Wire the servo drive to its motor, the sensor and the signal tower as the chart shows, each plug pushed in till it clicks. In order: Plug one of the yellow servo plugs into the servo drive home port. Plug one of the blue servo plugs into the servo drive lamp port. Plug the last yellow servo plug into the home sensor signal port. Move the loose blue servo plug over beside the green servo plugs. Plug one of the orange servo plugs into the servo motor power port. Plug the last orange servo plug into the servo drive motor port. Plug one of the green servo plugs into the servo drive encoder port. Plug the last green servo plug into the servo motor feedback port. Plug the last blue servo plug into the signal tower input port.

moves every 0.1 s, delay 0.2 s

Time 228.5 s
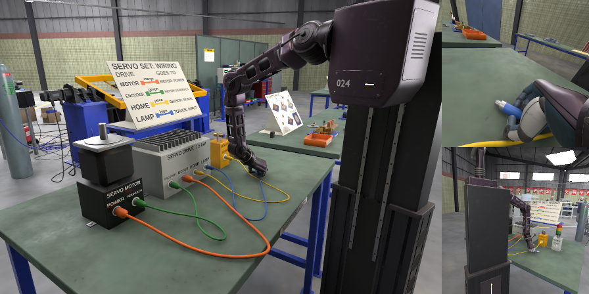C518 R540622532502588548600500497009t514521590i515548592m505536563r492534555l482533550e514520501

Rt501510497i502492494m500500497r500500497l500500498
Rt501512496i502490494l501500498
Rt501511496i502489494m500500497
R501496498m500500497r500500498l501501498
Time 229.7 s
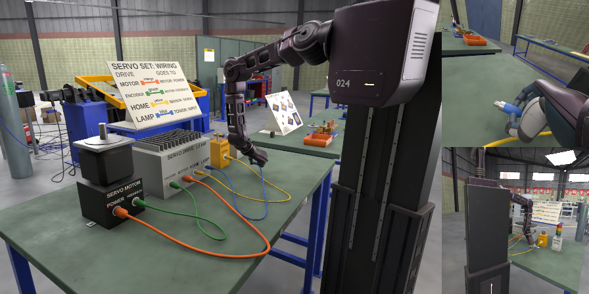C518 R540611532502588548600500497004t514525591i515547593m505537555r492534549l482534544e515508507

hold
hold
hold
R492494497501496501500t502515493i504483489r500501499
R483489495501491501500t502516492i504482488
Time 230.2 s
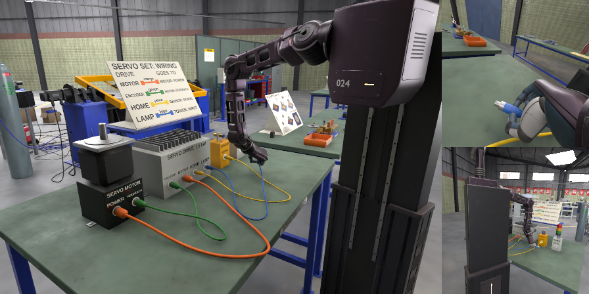C518 R540610532502588548600500497005t514525591i515547593m505538553r491535548l482535543e515507507

R473483492500485502500r500501499
R469481491500482502500
R470482492500483502500
R476485494501487501500
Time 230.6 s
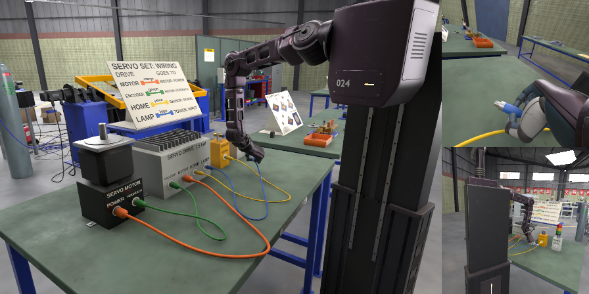C518 R533605530494587548599501510005t514525591i515547593m505538553r491536547l482535543e516502509

R486491496501492501500
R494496497
hold
hold
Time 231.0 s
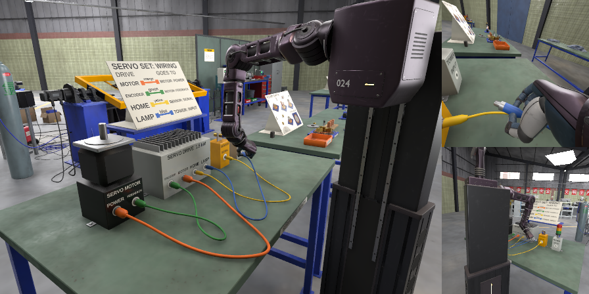C518 R525601528485587547597503525005t514525591i515547593m505538553r491536547l482535543e517499510

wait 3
R501500499
hold
hold
R501499499
hold
hold
B495499500
B485498500
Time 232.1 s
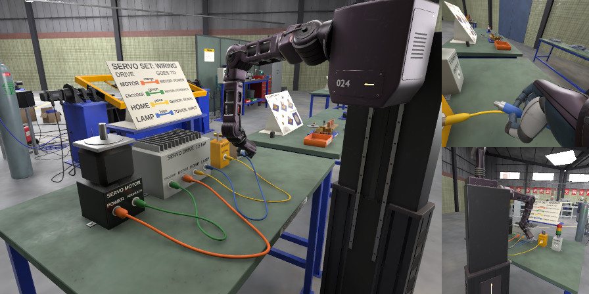C518 R524601528485587547597503526005t514525591i515547593m505538553r491536547l482535543e517499510

B474496500
R504500502499500500500 B464495500
B456493500
R502499501 B448492500
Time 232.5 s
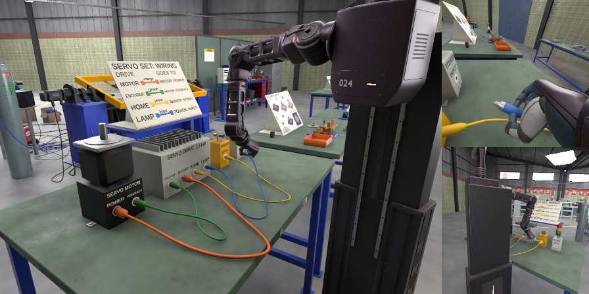C518 R531601535485587547597503526005t514525591i515547593m505538553r491536547l482535543e524499517

B443491500
B439491500
B438491500
B438491501
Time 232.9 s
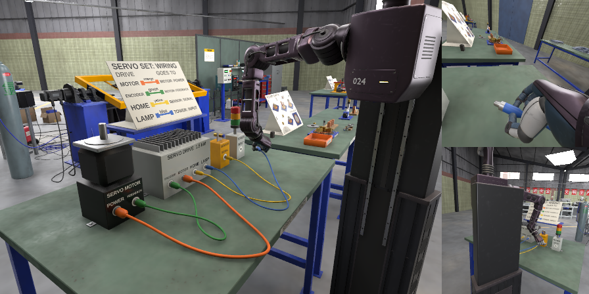C518 R548601552485587547597503526005t514525591i515547593m505538553r491536547l482535543e541499533

B440491501
B444491500
B450492500
B456494500
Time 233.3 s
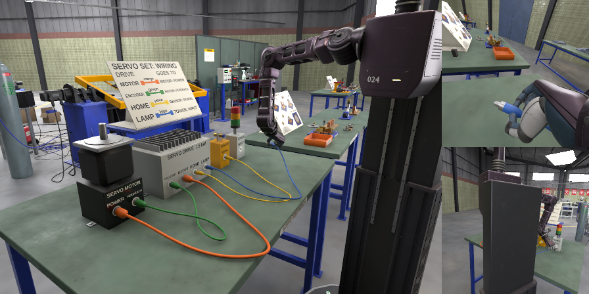C518 R567601570485587546597503526005t514525591i515547593m505538553r491536547l482535543e560499551

B465495500
B475496500
B486498500
hold
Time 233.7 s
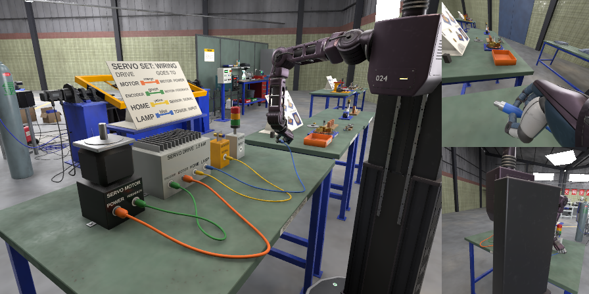C518 R579601580485587546597503526005t514525591i515547593m505538553r491536547l482535543e571499562

hold
hold
hold
hold
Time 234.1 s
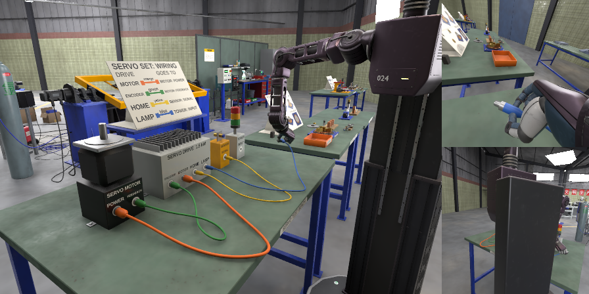C518 R579601580485587547597503526005t514525591i515547593m505538553r491536547l482535543e572499562

hold
R490501496500495501500
R479503493500489501500
R467506491500482501500
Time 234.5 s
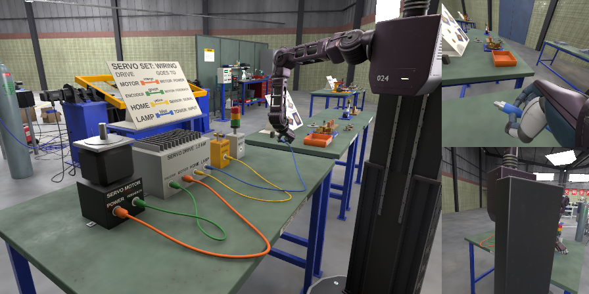C518 R579601581485587546596503526005t514525591i515547593m505538553r491536547l482535543e572499562

R461507491500478502500
R457507490499476503500
R456507490499476503500
R456507490499476502500
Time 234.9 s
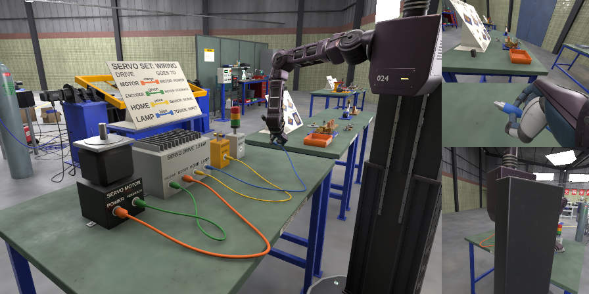C518 R566603578472587541587505549005t514525591i515547593m505538553r491536547l482535543e570502560

R457507491500476502500
R463506492499479502500
R472505494499484502500
R484502496499491501500
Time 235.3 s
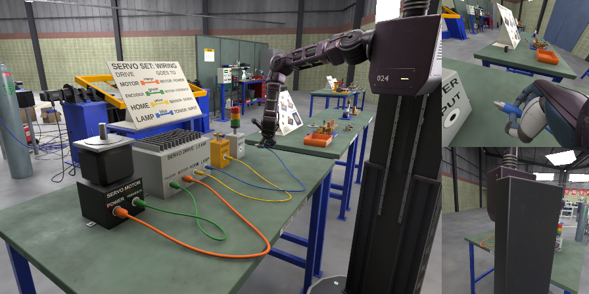C518 R548606575459587529568507573005t514525591i515547593m505538553r491536547l482535543e567505558

R493500498500496501500
hold
hold
hold
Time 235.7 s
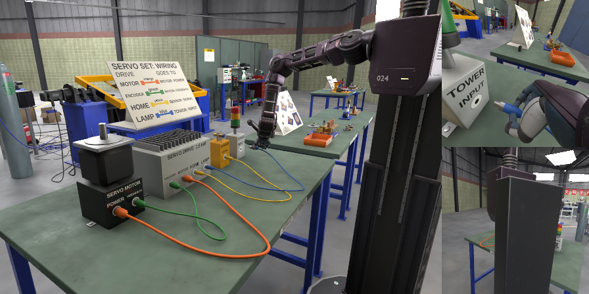C518 R542607574455586523559509581005t514525591i515547593m505538553r491536547l482535543e566506556

R496503501
R491507504499499499500
R486511507499498498500
R484511509499498498500
R486508508
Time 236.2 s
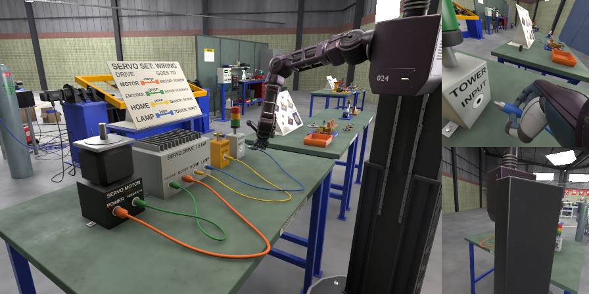C518 R540608575455586523558509581005t514525591i515547593m505538553r491536547l482535543e566508556

R490504505
R495501502
hold
hold
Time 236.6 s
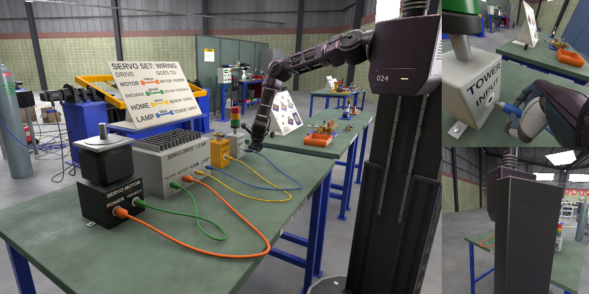C518 R535612578456588521557509582005t514525591i515547593m505538553r491536547l482535543e565511553

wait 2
R500498500500499500500
R499497501
R497497503
R495498503
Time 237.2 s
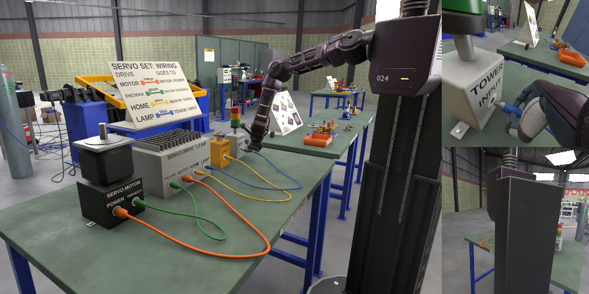C518 R534612578456588521556509582005t514525591i515547593m505538553r491536547l482535543e565511553

R495499503
R496500501
hold
R498499500
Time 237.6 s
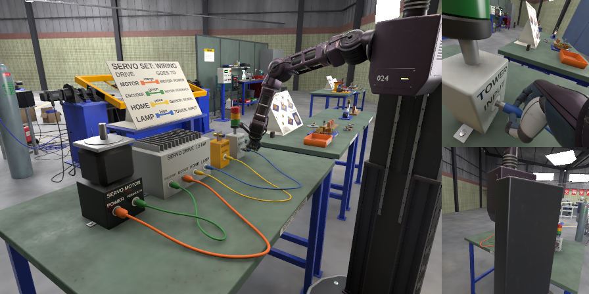C518 R533612580456588520556509582005t514525591i515547593m505538553r491536547l482535543e565511553

hold
hold
R497499501501501501500t503521488i505479484
R495499501501502501500t503522487i505478483
R493499502500503500500
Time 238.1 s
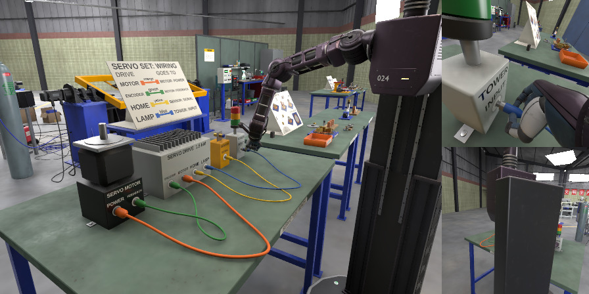C518 R532612580456588520557509582005t514525591i515547593m505538553r491536547l482535543e565511553

R492499502i505478482
R491498503500502500500
R491499503
R490499504501502500500
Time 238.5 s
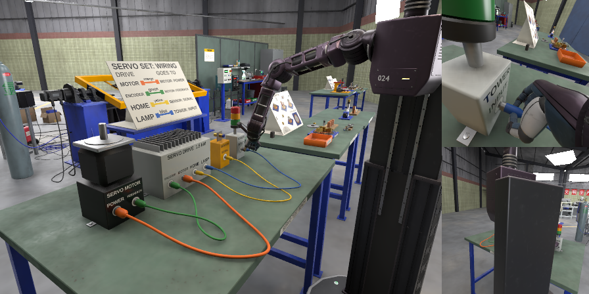C518 R531611580457588522559509580004t513526590i515548593m505538553r491536547l482535543e564512552

R489499504
hold
hold
hold
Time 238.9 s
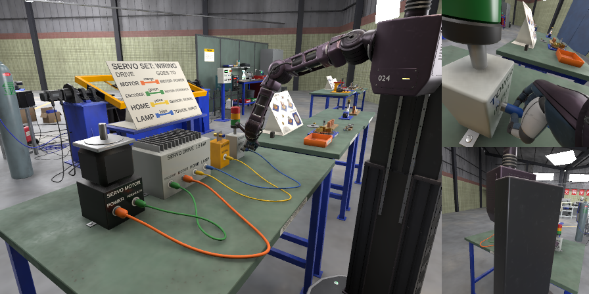C518 R530611581458588523561508579004t511527590i515548593m505538553r491536547l482535543e564513551

R496499501500498501500
R499500500500497501500
R502500499500496500500
R504500498500496500500
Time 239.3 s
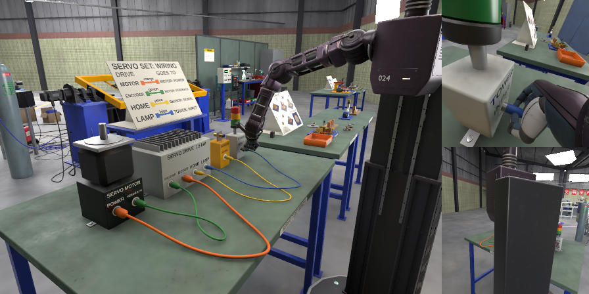C518 R530611581456587522560509580004t512527590i515548593m505538553r491536547l482535543e564513552

R503500498500497500500
hold
R500499500
R498499501t502516491i504481487
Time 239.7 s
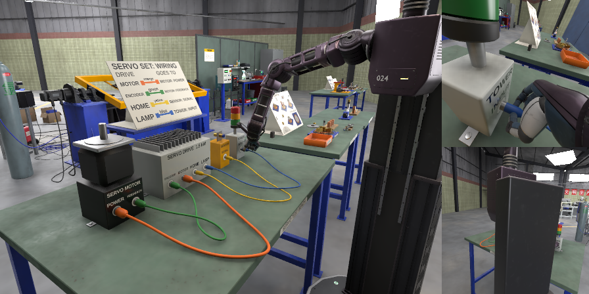C518 R530612581456587521557509582004t514526590i515548593m505538553r491536547l482535543e564512553

Rt501506498i501493497
Rt500499500i500501500
Rt501497500i500503500
Rt501495499i500504499
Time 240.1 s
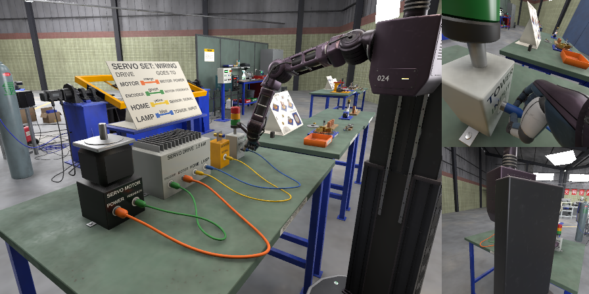C518 R530612581456587521556509582005t513526591i515549594m505538553r491536547l482535543e564512552

Rt501490499i499513498m500499504r500500503l500498502
Rt500489500i499511498m500499506r500499503l500499502
R501499499t500497501i499507499m500499506r500498506l500498504
Rt500502501i499500500m500500505r500499504
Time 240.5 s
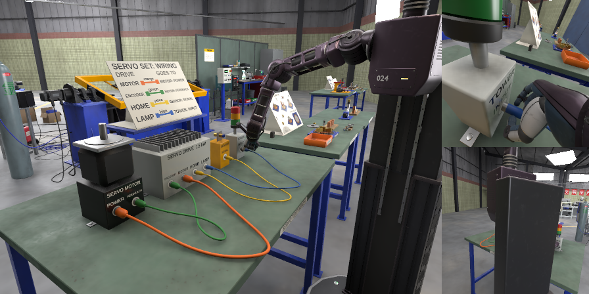C518 R530612582456587521556509582016t514518590i515557592m505537555r491536548l482534544e564512552

Rm500500504r500500503
Ri500499500r500500502l501500501
Rm500500502l501500501
Rm500500502r500500502l501500501
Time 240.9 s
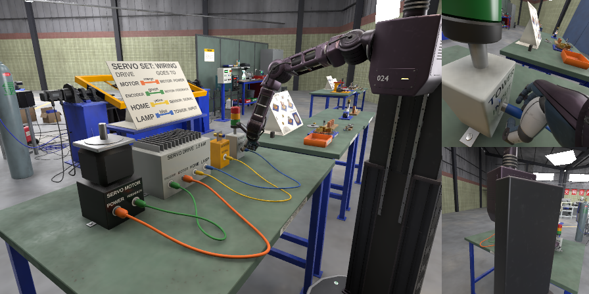C518 R530612582456587521556509582017t514518591i514560592m505536561r492534554l482533548e564512553

Rl500500501
R501496498m500501502l500500502
R502490497
R507482495
R513476491m500500499
R518476488
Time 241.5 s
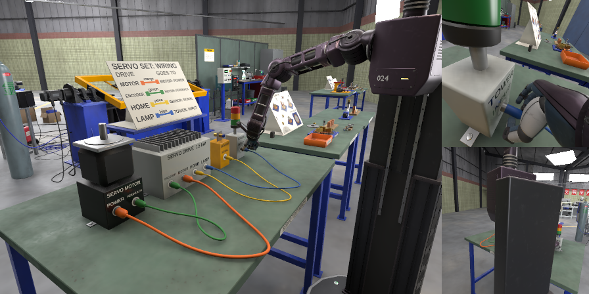C518 R530610581456587521556509582017t514519591i514560592m505537563r492534555l482533550e565511553

R519480486
R516488489
R509494493
hold
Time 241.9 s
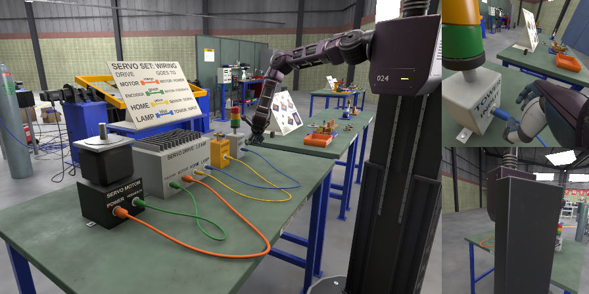C518 R537601577456587521556509582017t514519591i514560592m505537562r492534555l482533550e569502559

hold
hold
hold
R508490494t500497500i500503500
R517480488t499494500i499506500
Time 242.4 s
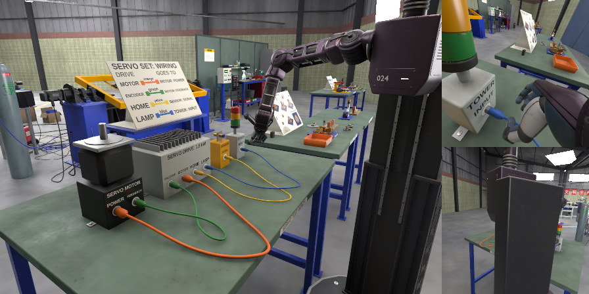C518 R538600576456587521556509582017t514519591i514560592m505537562r492534555l482533550e569501560

R526469483t499493500i499507500
R530464479t499496500
R528466480t500494501i500506501
R523472484i500504501e515485511
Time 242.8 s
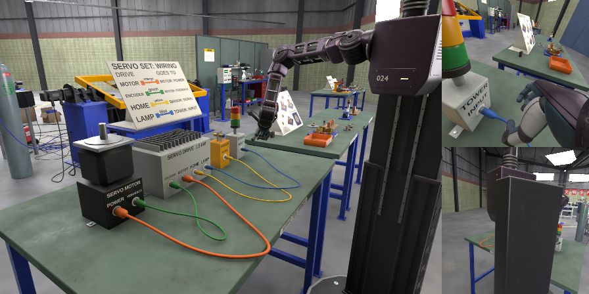C518 R543594572456587521556509582025t513514591i513565592m505537562r492534555l482533550e572496563

R514484490
hold
R501499498
hold
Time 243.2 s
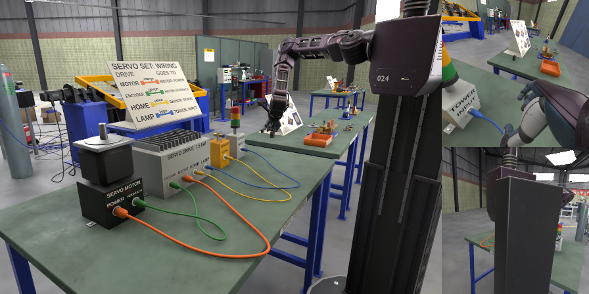C518 R553583566456587521556509582033t513508592i513570593m505537562r492534555l482533550e578489567

hold
hold
hold
hold
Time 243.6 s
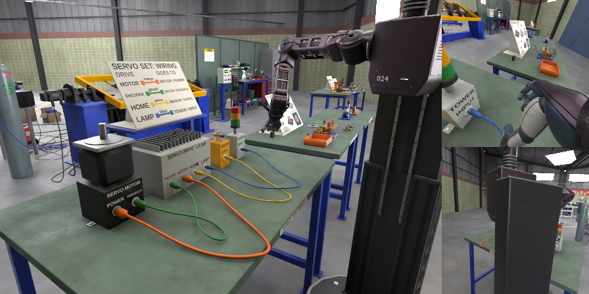C518 R552583566456587521556509582033t513508592i513570593m505537562r492534555l482533550e578489567

hold
hold
hold
hold
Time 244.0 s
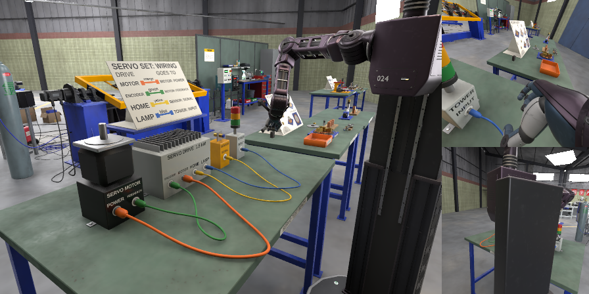C518 R553583566456587521556509582033t513508592i513570593m505537562r492534555l482533550e578489567

hold
hold
hold
hold
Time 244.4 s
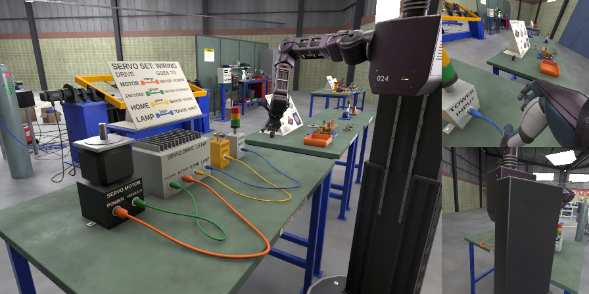C518 R553583566456587521556509582033t513508592i513570593m505537562r492534555l482533550e578489567

done
